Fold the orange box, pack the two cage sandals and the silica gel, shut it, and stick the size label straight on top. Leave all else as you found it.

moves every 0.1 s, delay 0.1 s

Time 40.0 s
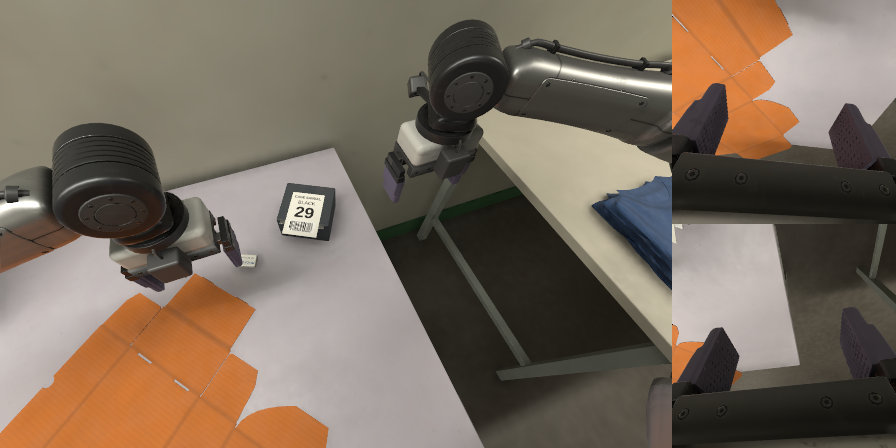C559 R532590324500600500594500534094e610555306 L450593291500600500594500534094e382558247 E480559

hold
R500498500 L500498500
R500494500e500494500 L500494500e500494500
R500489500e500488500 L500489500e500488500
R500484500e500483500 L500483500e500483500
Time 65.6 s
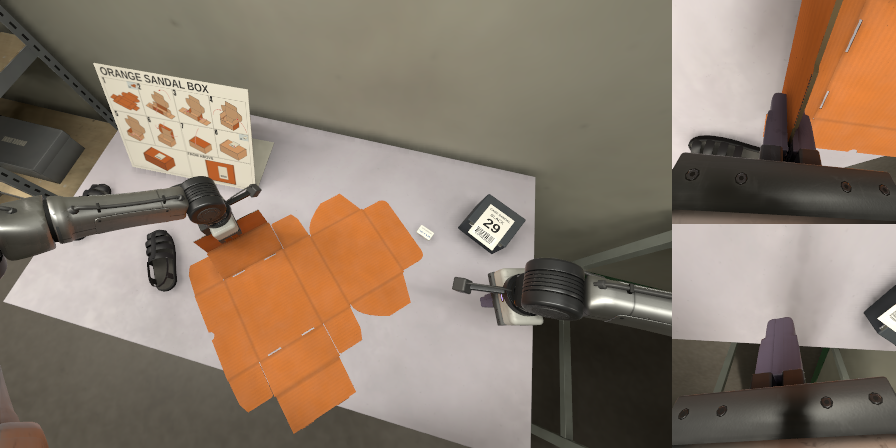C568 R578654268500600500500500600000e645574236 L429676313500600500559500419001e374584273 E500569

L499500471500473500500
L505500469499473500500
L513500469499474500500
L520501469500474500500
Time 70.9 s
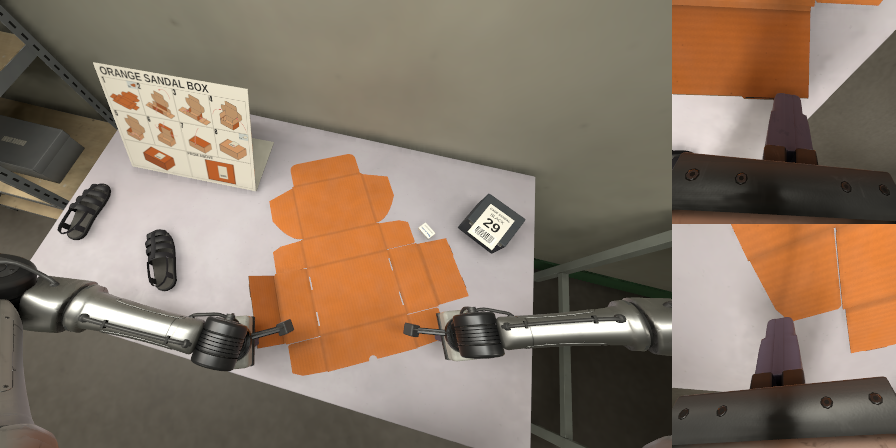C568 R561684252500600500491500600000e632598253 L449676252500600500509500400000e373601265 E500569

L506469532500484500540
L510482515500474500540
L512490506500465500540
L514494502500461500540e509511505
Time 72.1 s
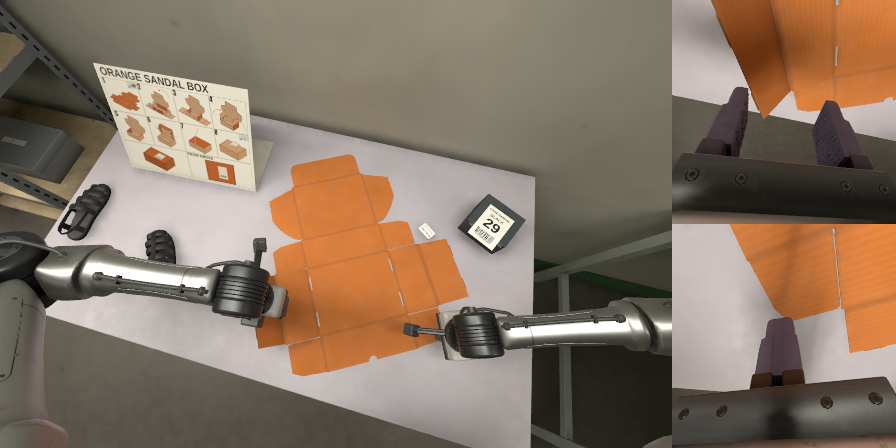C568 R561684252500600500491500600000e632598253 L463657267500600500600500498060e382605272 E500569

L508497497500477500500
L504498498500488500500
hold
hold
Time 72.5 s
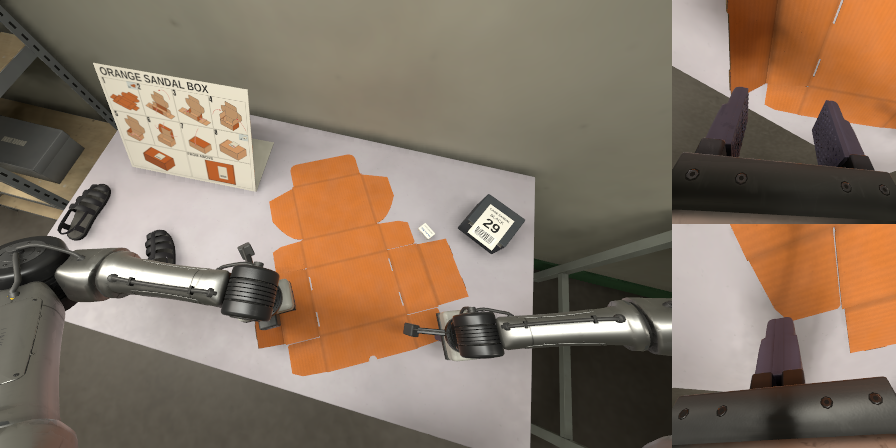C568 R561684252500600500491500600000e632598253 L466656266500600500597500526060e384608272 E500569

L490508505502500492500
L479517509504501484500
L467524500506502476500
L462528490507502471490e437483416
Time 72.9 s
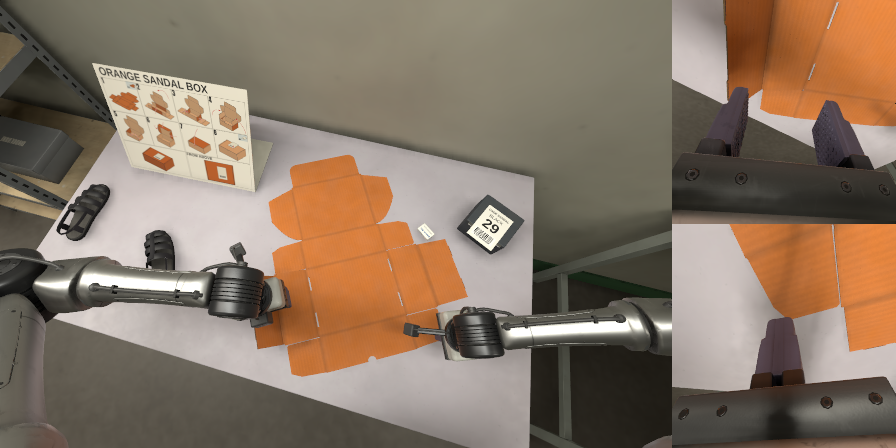C568 R561684252500600500491500600000e632598253 L461660269516599503596484525060e369605257 E500569

L466532488507502472500e452484421
L475535494507501475470e473487447
L492537502506501483500
L510538506
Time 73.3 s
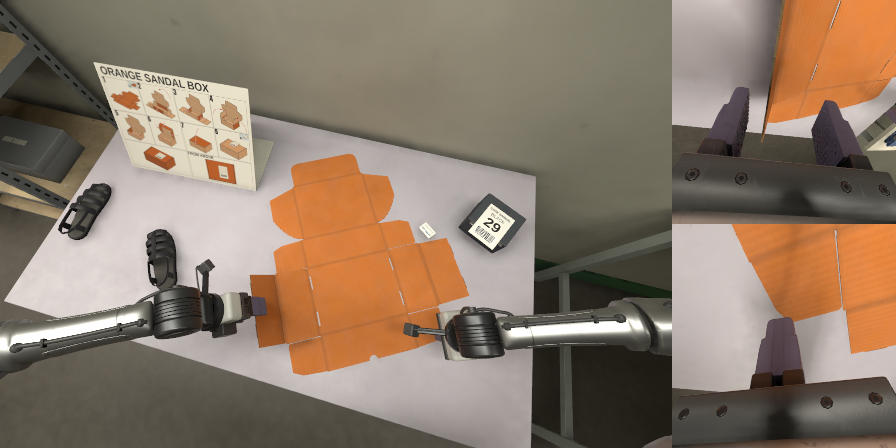C568 R561684252500600500491500600000e632598253 L448674265551585511583448520050e356601234 E500569

L518532505501500498500
L516523503500499499464
L507512501
L502504501500500501500
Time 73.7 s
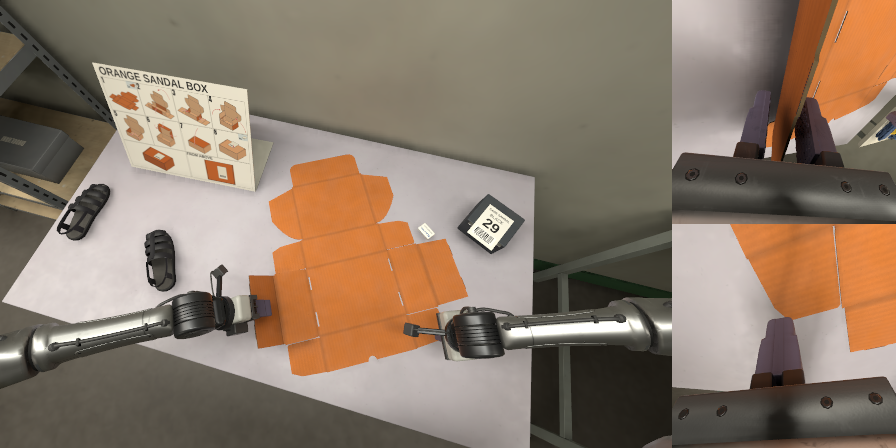C568 R561684252500600500491500600000e632598253 L455687267555583512581444519017e361610237 E500569

L500501500
L500500500
hold
hold
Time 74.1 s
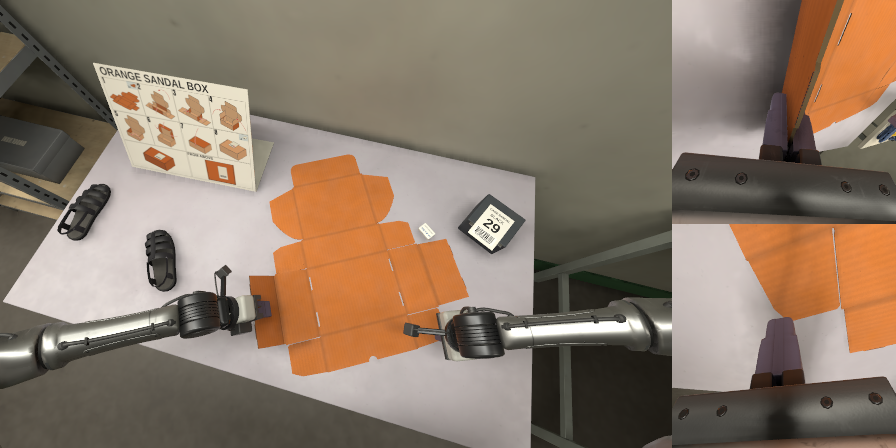C568 R561684252500600500491500600000e632598253 L455687267554583512581445519001e361611237 E500569

hold
L498500502
L495500504500501500500
L491500507500502500500
L488500510500503500500
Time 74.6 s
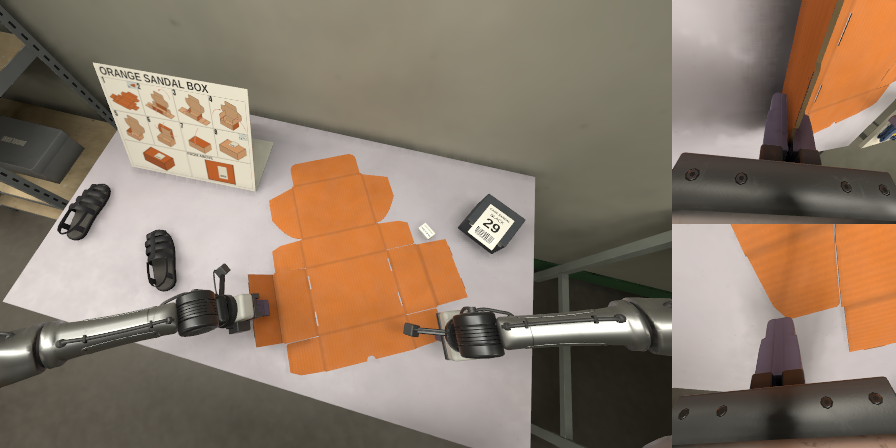C568 R561684252500600500491500600000e632598253 L453687268554583512581445518001e361610237 E500569

L485500513500503500500
L483500515500503500500
L482500516500504500500
L483500516500504500500e497485510
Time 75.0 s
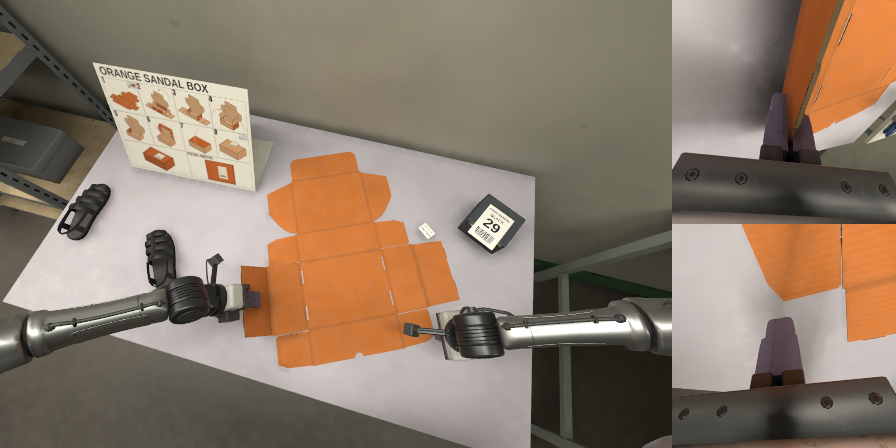C568 R561684252500600500491500600000e632598253 L446687275555583508582445513001e359603241 E500569

L485500514500503500500
L487500512500502500500
L490500508500502500500
L494500505500501500539
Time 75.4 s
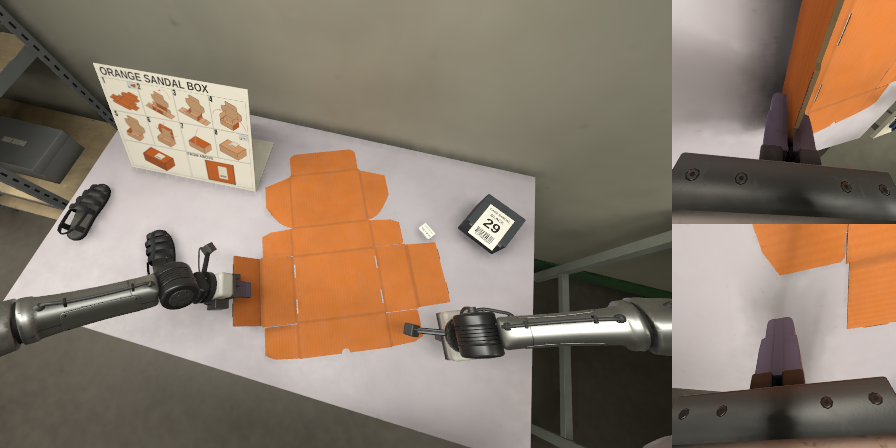C568 R561684252500600500491500600000e632598253 L441687279555583506583444509001e359600243 E500569

L497500502
hold
hold
hold
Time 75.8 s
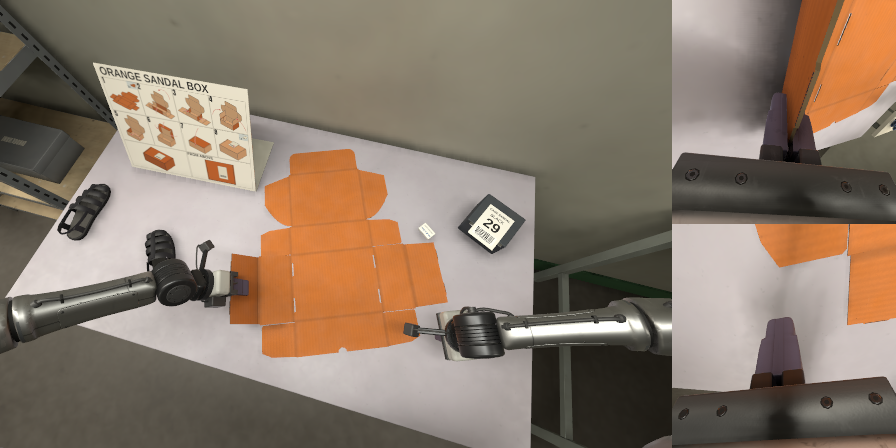C568 R561684252500600500491500600000e632598253 L440687280555583506583444509005e358599244 E500569

hold
hold
hold
hold
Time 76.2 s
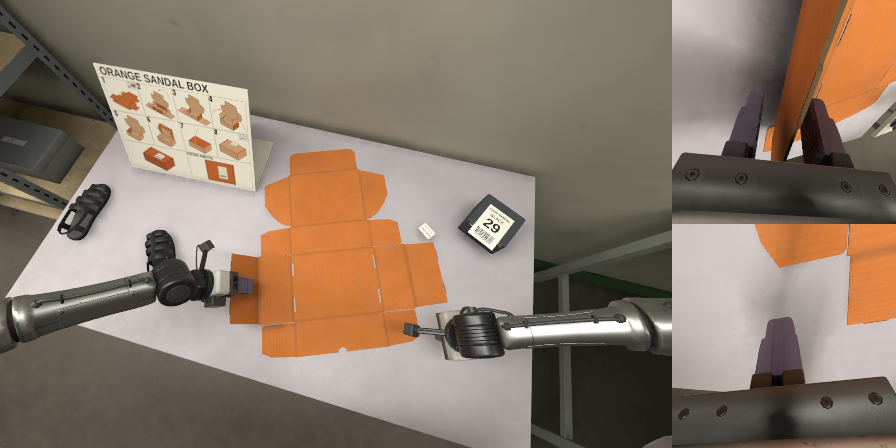C568 R561684252500600500491500600000e632598253 L440687280555583506583444509040e358599243 E500569

hold
L499499500
L493490500
L486479499501501500480
L480469496502503501500
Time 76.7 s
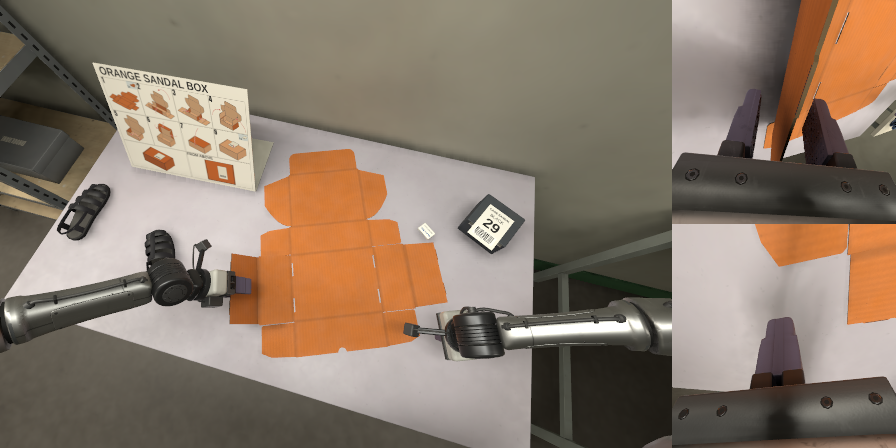C568 R561684252500600500491500600000e632598253 L437683280555583506583444508040e356596241 E500569

L479466492503506503500
L487475485508514507500
L498486479512523511500
L505494476513528513500
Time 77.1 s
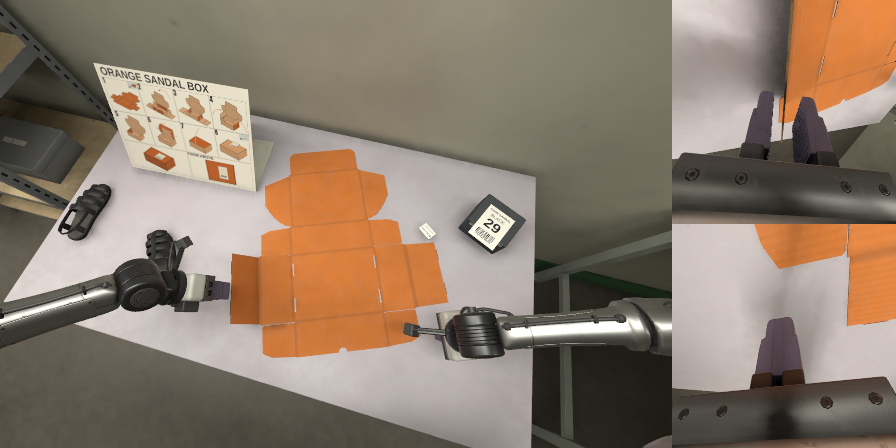C568 R561684252500600500491500600000e633598253 L431672275550587505587451491020e352588235 E500569

L506496475513530514500
L506496474511531514500e502501506
L506496475510532514500e503502509
L506496482509532513500e506505513
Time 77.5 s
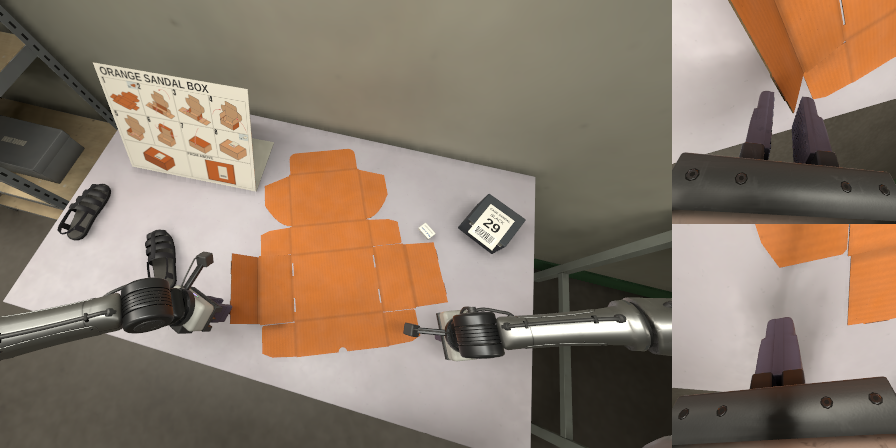C568 R561684252500600500491500600000e632598253 L434670263530595503577477440020e352588236 E500569

L506496490507532513500
R498500501 L505496500505533513500
R495500502 L506496507504533513500
R491500504 L506498506502532513500
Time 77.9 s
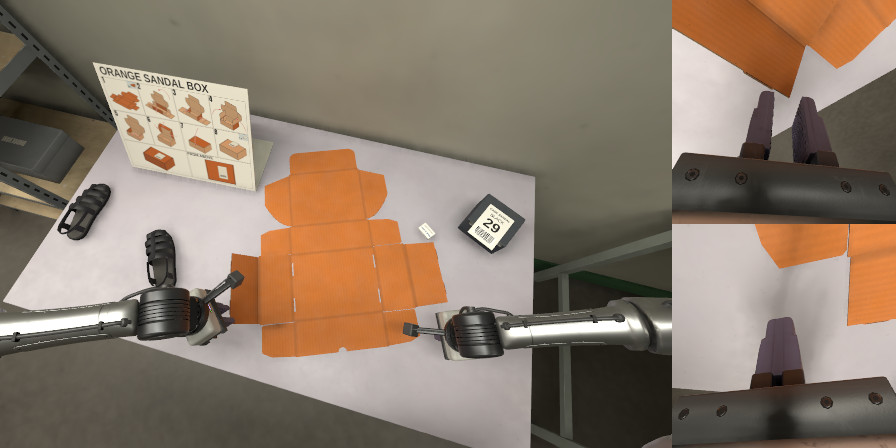C568 R561684252500600500491500600000e632598253 L436668261515599502547494412020e355590242 E500569

R489500504500499500500 L506503499501529511480
R488500504 L508519477500521508500e516518518
R488500504 L510535456500511505500e516532506
R491500503500499500500 L510538452e513535497
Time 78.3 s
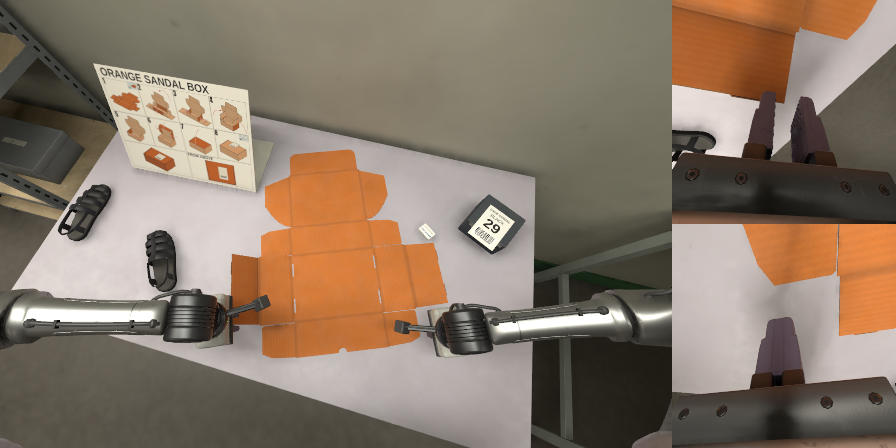C568 R556684254500600500490500600000e629600256 L439674256501600500512500401013e362595253 E500569

R494500502 L507530462
L503517479
hold
hold
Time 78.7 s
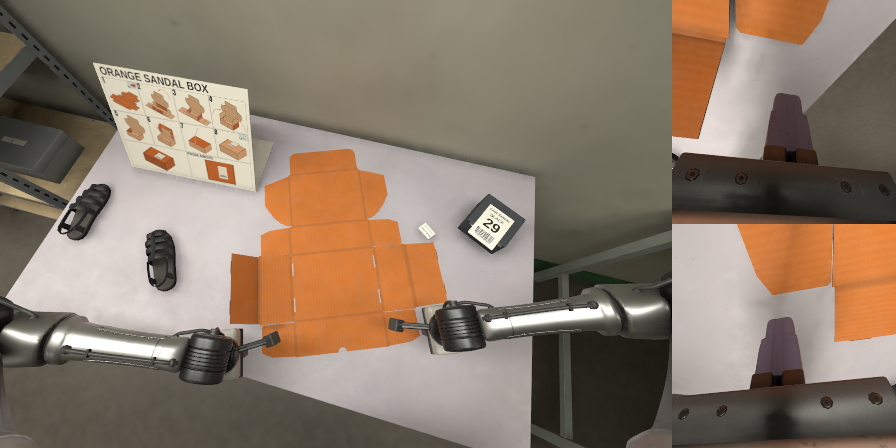C568 R554684255500600500490500599000e627601259 L441684243500600500511500401000e366607251 E500569

hold
R500500500
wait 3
R497514499 L502515500
R494529499 L504530500
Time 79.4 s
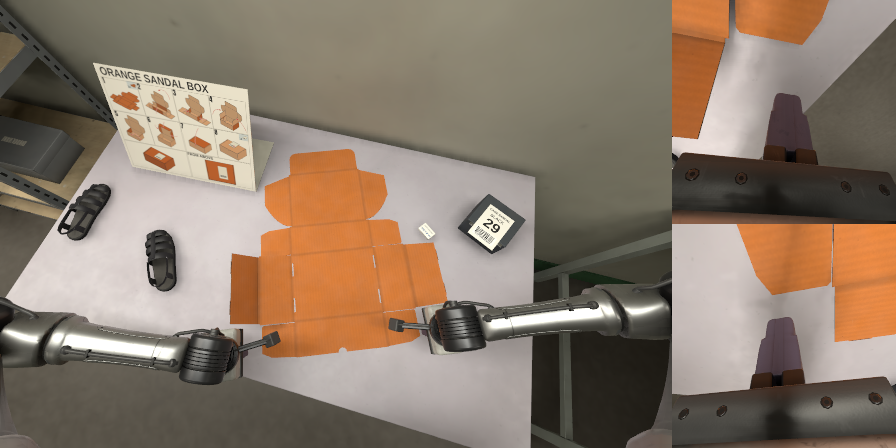C568 R554685255500600500490500599000e626603259 L441685243500600500511500401000e367608251 E500569

R493535498 L506536499
R494533498 L506533499
R497525499 L504523500
R499516499 L502512500
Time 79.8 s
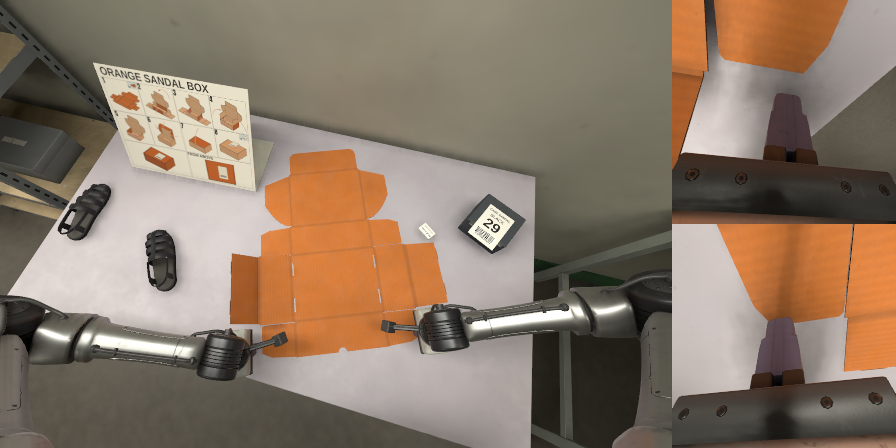C568 R551699254500600500489500599000e620611260 L444699243500600500511500401000e372616251 E500569

R500509500 L502504500
R500508500 L503502500
R500508500500500500500 L505501500
L507500501e507503507
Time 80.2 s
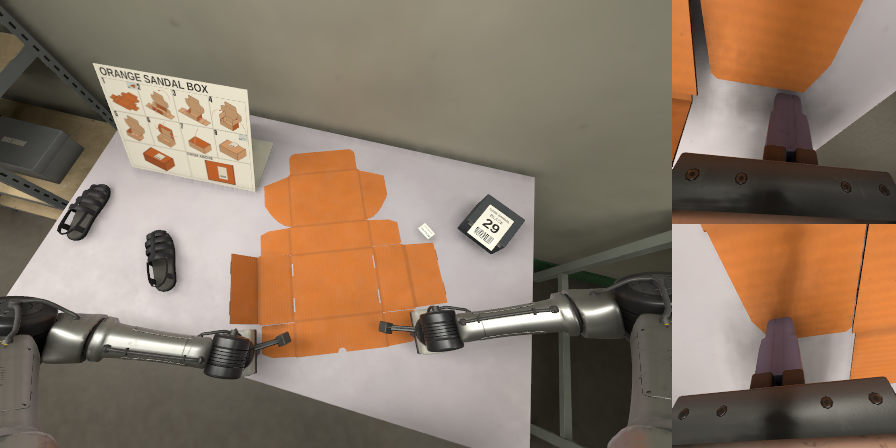C568 R551701254500600500489500599000e620612259 L444701243500600500511500401000e373617251 E500569

L510501501
L509500501
hold
L509500501500501498500
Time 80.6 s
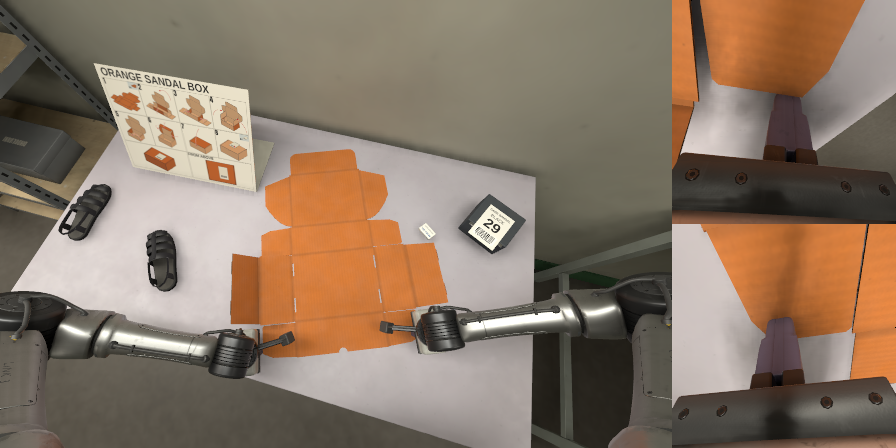C568 R551701254500600500489500599000e621611259 L446701243498600500511500401000e375618253 E500569

L509496501
L510490501
L512483501
L513480502
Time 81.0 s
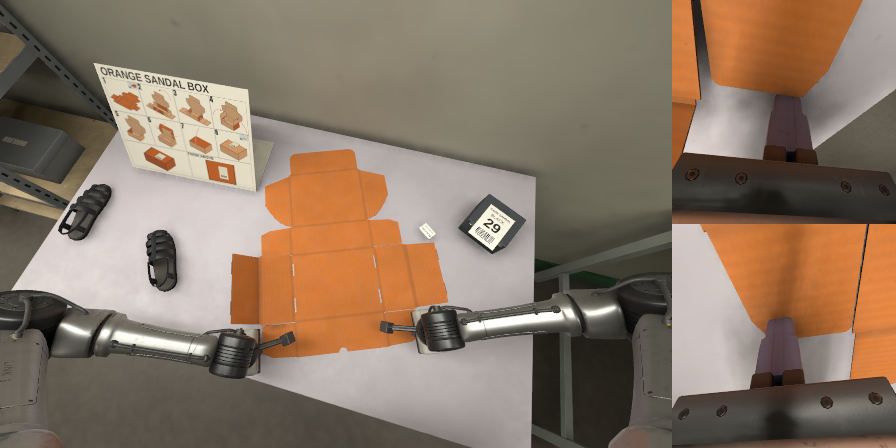C568 R551701254500600500489500599000e621611259 L446699243497600500511500401000e375617254 E500569

L516479502
L518479502
L522480503
L524483503
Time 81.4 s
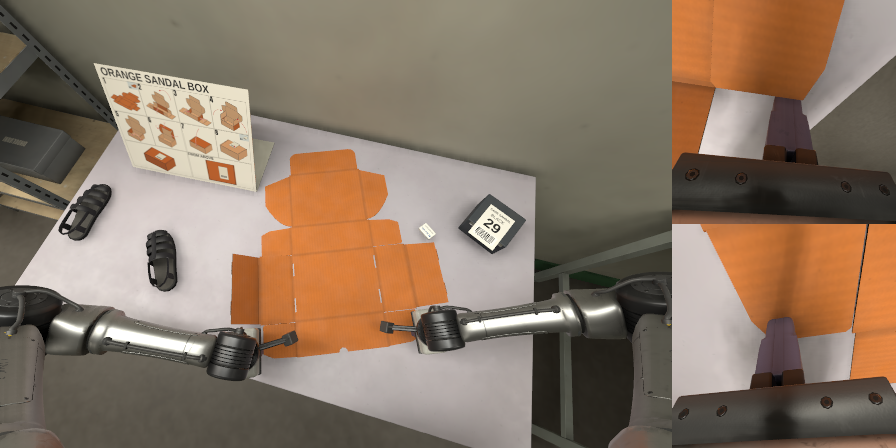C568 R551701254500600500489500599000e620611259 L451689244499600500510500401000e376616257 E500569

L524486502
L525488502e523509517
L528493503e528511518
L530497503e530513516
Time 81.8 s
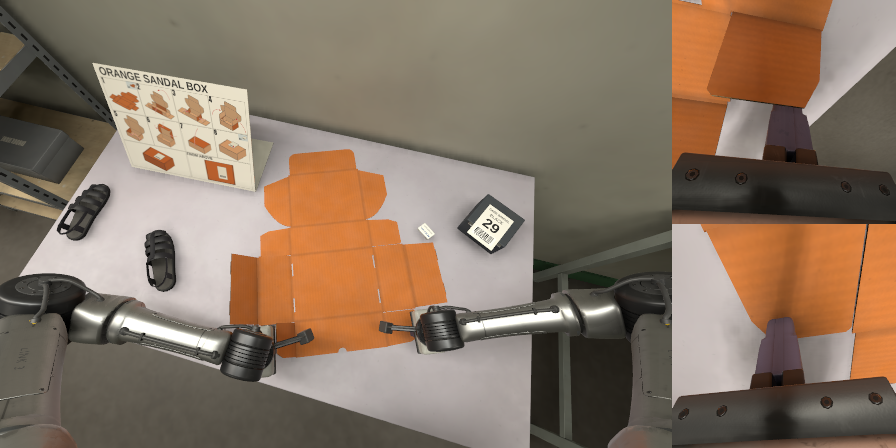C568 R551701254500600500489500599000e620611259 L462684245500600500510500401000e385620263 E500569

L530501503
L530505503
L528512503
R499507500 L526518502
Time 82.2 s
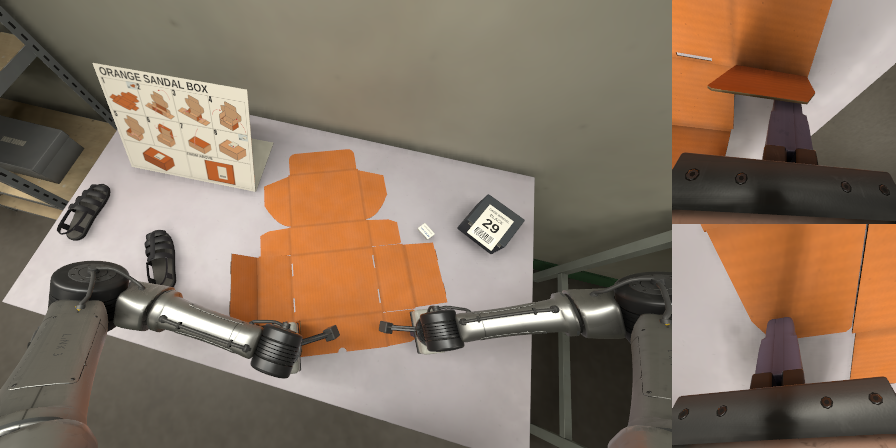C568 R551701254500600500489500599000e620612259 L474684246500600500510500401000e395625267 E500569

R499503500 L521523502
R500498500 L515523501
R508492500 L507515500
R516489501e514484496 L502506500
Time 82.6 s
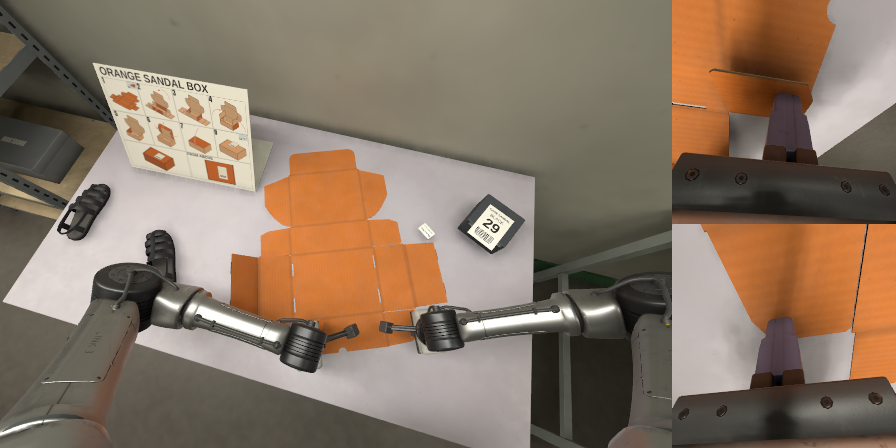C568 R551700254500600500489500599000e622610259 L484694247500600500510500401000e406632267 E500569

R521496502 L501502501
R518505503 L501503501
R510506501
R504503500
